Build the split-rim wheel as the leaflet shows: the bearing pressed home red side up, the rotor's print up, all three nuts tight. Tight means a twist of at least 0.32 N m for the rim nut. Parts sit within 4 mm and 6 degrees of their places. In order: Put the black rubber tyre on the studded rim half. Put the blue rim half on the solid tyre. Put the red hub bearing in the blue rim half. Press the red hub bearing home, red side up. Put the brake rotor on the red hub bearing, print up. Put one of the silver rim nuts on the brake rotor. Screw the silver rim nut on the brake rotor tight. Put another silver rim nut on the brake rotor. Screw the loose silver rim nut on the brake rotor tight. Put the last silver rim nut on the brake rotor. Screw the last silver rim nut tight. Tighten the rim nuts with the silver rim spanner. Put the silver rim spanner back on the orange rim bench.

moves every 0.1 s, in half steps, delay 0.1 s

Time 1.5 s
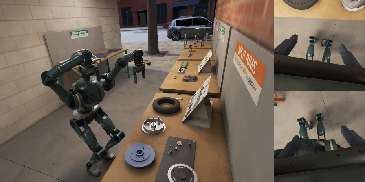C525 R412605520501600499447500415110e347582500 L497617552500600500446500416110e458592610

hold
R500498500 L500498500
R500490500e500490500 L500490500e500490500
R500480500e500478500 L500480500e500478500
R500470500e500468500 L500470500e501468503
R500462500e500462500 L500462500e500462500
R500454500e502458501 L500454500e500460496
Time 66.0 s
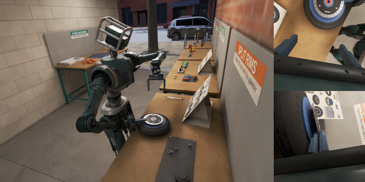C525 R505669488597501524500400501003e426622421 L528633535496592460401502515110e551584629

R500500500499500502510
R497496501499500502509
R492500499
R482506496
R472508494
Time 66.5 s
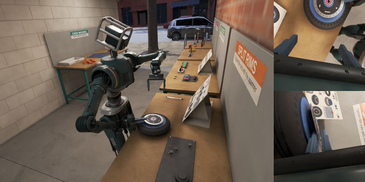C525 R504668488597501524501400501012e425621420 L529633535496592460401502515110e551584629

R471504492
R471500492
R473496492
R476484494
R482472496498498499500
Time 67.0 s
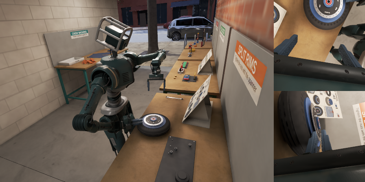C525 R496668486597502524501400502012e421617420 L529633535496592460401502515110e551584629

R495472498496496500500
R508476497490494498500
R527476492474484491500
R542474488453470482500
R556480483437460474500
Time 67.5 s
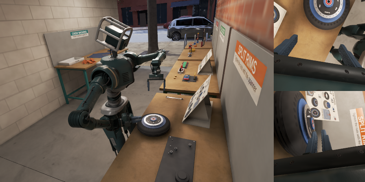C525 R499661485594501533496401516012e420609417 L528633535496592460401502515110e551584629

R559488480430454469500
R554494478434454466500
R547498477440458467518
R542502479446460469500e530492491
R539504480448460468500e539492491
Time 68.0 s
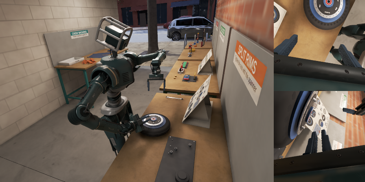C525 R513659479575507566455433559019e425604414 L529633535496592460401502515110e551584629

R538506478447458466500
R536510477445454465500
R534516471442450463500
R535520465438444462500
R536526459435440460500
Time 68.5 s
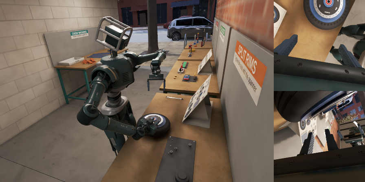C525 R523661471547527584416485552030e439603413 L528633535496592460401502515110e551584629

R534530454434436462500
R531532450433432464500e584482507
R531532444433432464500e581474510
R532532438434430466500
R532532433432430470500
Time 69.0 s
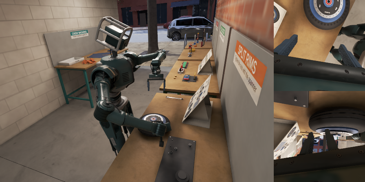C525 R532669457512567573406531487030e460598415 L529633535496592460401502515110e551584629

R533530429433430475500
R537524427431430478500
R538520423432432481500
R539514427436436482500e548470521
R531510444450452489500e536474518
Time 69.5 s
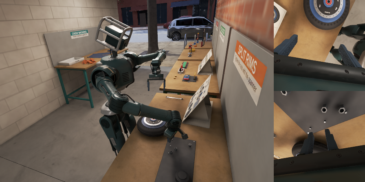C525 R542675437498598521445516418030e475591421 L529633535496592460401502515110e551584629

R521504463466468492500
R510504483483484495500
R502502495
hold
hold
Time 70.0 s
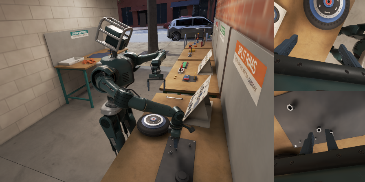C525 R546676430501600499464499407030e478589422 L529633535496592460401502515110e551584629

hold
R499506502
R499512502500500500494
R499520502
R499526502
R499530502
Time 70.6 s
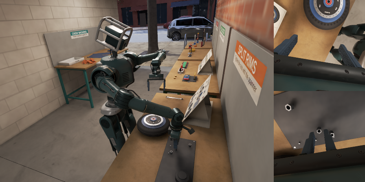C525 R546680431501600499464499407024e479591422 L529633535496592460401502515110e551584629

R499530502
R499522502
R500514500
R500506500500502500500
hold
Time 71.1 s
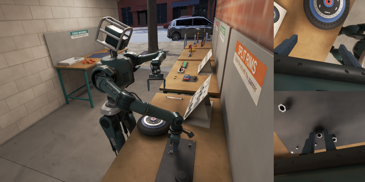C525 R546685431501600499463499407024e480594423 L529633535496592460401502515110e551584629

hold
hold
R501498498500500500476
hold
R500500500
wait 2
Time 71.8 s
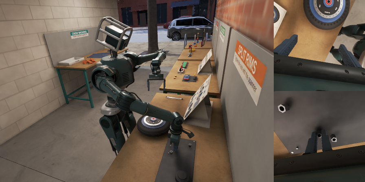C525 R546685431501600499463499407012e480594423 L529633535496592460401502515110e551584629

hold
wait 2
R500494500 L498514490496500500460
R498484504500498500500 L493532477490500502500
R497468516500490500500 L487556461481500503500
R492454534500482500500 L483574449474500504500
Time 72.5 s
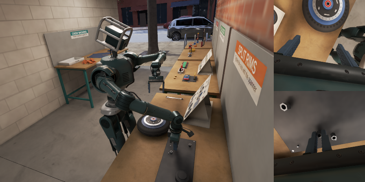C525 R545682432501600499466499406012e479592423 L527639530495588453401502515088e552590627

R483448563500470500500 L480586441470500504500
R477448586501460503500 L481590439468500503500
R474448598501454503500e505462504 L479588443470500504500
R472450603500454500500 L481582448472500503500
R470456607500452500500 L486566463479500502500
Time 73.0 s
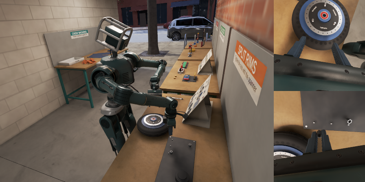C525 R540668455501600499501499400012e478583422 L522661514491572431401501515070e550612622

R469464609502452501500 L493550477488500501500
R470476612502454501500 L498538490
R470486612500454500500 L501528498
R472490608500456500500 L500518500
R474494598502460501500e548490541 L500514500
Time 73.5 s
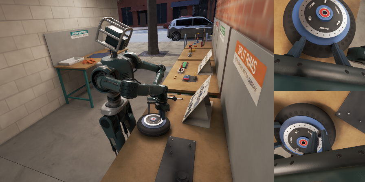C525 R532661485501600499544498410012e488579430 L521670511490568427401501515070e548619621

R478498574501468503500e540490537
R486498546500480500500e524496524
R494498524500490500500
hold
R503500499502500501500
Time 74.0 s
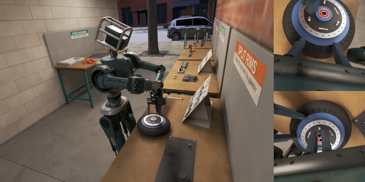C525 R528661497501600499559499419012e495578436 L521670511490567427401501515070e547619622

hold
hold
R501506498 L503516503
R501512498
R500518500
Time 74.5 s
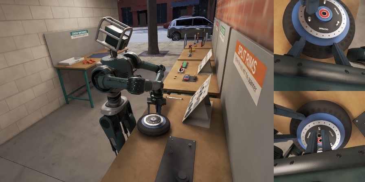C525 R529662496501600500558499419012e494579435 L521670511490567427401501515070e547619622

R500524500
R501524498
R501520498
R500514500
R500510500500506500500
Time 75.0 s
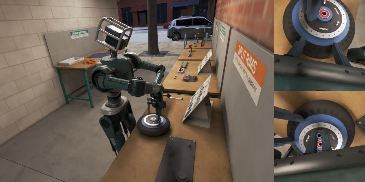C525 R528667496501600500558499419012e495582436 L521670511490567427401501515070e547619622

R501506498500534500500
R501506498500566500500
R501506498499594502500
R501506498499612502500
R501506498500620500500e500504500
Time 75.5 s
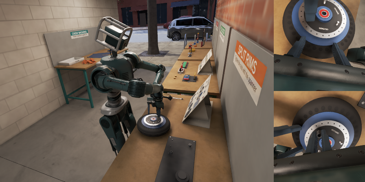C525 R528667496501600500497500400012e495584435 L521670511490567427401501515070e547619622

R501506498500622500500
R501506498499622502500
R501504498499622502500
R501504498500622500500
R501504498500622500500e497508497
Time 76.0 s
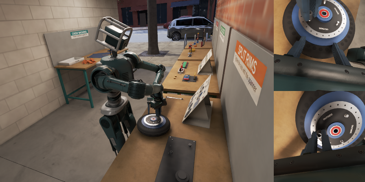C525 R528667496501600499409501459012e495585435 L521670511490567427401501515070e547619622

R501504498502622501500
R501504498502622501500 L503516503504498500500
R501502498499622502500e499504497
R501502498499624502500
R501502498500622500500
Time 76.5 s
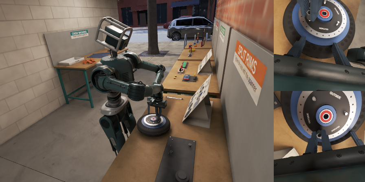C525 R528667496501600500424501565012e494587434 L521670511490567426401501515070e547619622

R501502498500622500500
R501502498501620503500e497508497
R501500498501622503500
R501500498499620502500
R501500498500620500500
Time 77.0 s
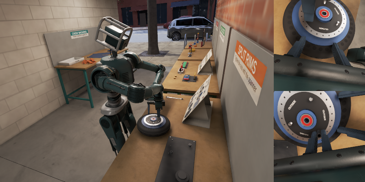C525 R529667496501600500525500597012e493590434 L521670511490567426401501515070e547619622

R501498498500622500500
R501498498499622502500e497506497
R500496500499620502500
R500496500499612502500
R500496500500572500500
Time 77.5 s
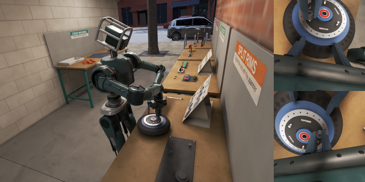C525 R528667496501600499598499521012e493593433 L521670511490567426401501515070e547619622

hold
hold
R501496498500500500500
R500496500500498500510
R500498500500484500507
R500502500500462500500
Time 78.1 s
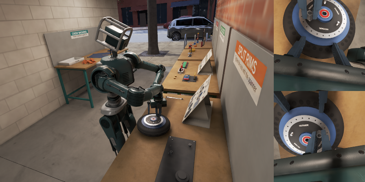C525 R528667496501600499599499511020e493593433 L521670511490567426401501515070e547619622

R501504498500428500500e502490501
R501502498500398500500
R500500500500382500500
R500502500500378500500e505486504
R502502501500380500500
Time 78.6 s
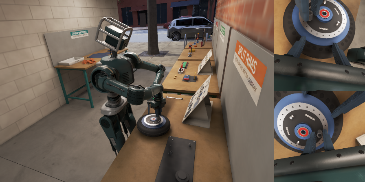C525 R528667496501600500559500581019e493591433 L521670511490567426401501515070e547619622

R502500501500380500500
R500502500500380500500
R501500498500380500500e504488502
R501500498500378500500
R501500498500378500500
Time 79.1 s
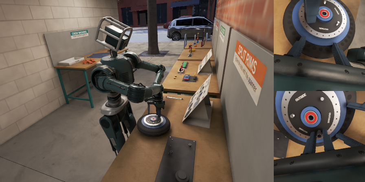C525 R528667496501600499453501588019e494588434 L521670511490567426401501515070e547619622

R500502500500380500500e503490503
R502500501500380500500
R502500501500378500500
R501500498502378501500e500490500
R501502498502380501500
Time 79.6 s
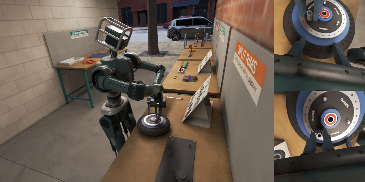C525 R528667496501600499400501496019e495586435 L521670511490567426401501515070e547619622

R502500501500380500500
R502502501500380500500
R500500500500378500500e504488506
R501500498500380500500
R501500498500380500500
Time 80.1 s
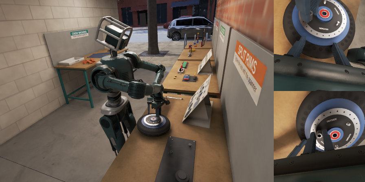C525 R528667496501600499461500408019e495583436 L521670511490567426401501515070e547620622

R502500501502380501500
R500502500500384500489e503494503
R500500500501412498500
R500500500500450500500
R503500499500506500500
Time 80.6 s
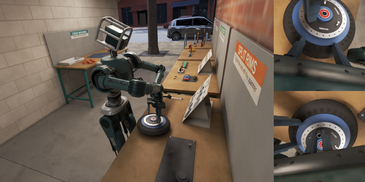C525 R528667496501600500552499414013e495583436 L521670511490567426401501515070e547619622

R503500499500556500500
R503500499500594500496e500500500
R501500498500612500500
R501500498500618500500
R501500498500622500500
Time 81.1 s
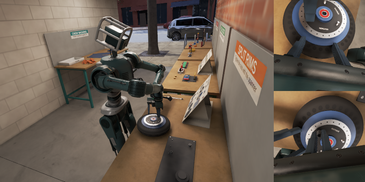C525 R528667496501600499486500401013e495584435 L521670511490567426401501515070e547619622

R501500498500622500500e500502500
R501500498500622500500
R501500498501620503500
R501500498502620501500
R501500498500622500500
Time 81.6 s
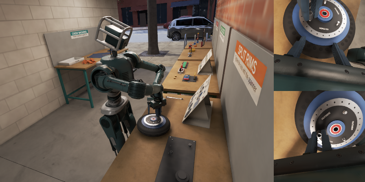C525 R528667496501600500405501470013e495586435 L521670511490567426401501515070e547619622

R501500498499620502500e501504503
R501500498499620502500
R501500498499622502500
R501500498499622502500
R501500498499620502500
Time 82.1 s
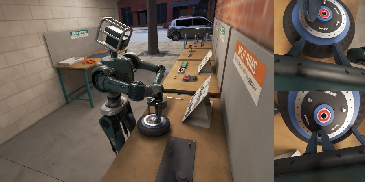C525 R529668496501600500432501573012e494588434 L521670511490567426401501515070e547620622

R501500498500620500500
R501500498500620500500
R501500498499622502500e500502500
R501500498499622502500
R500500500499620502500
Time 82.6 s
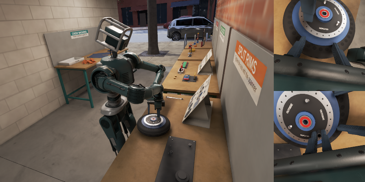C525 R529668496501600500536500593012e493590433 L521670511490567426401501515070e547619622

R500500500499620502500
R500500500499622502500
R500500500499614502500
R500500500500570500500
R500500500500526500500
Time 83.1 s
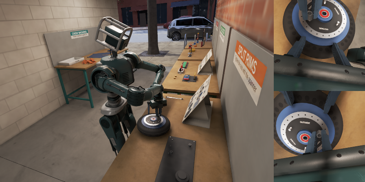C525 R528668496501600499599499514012e493594433 L521670511490567426401501515070e547619622

hold
hold
R500500500500482500510e502490501
R500500500500460500507
R500500500500426500500
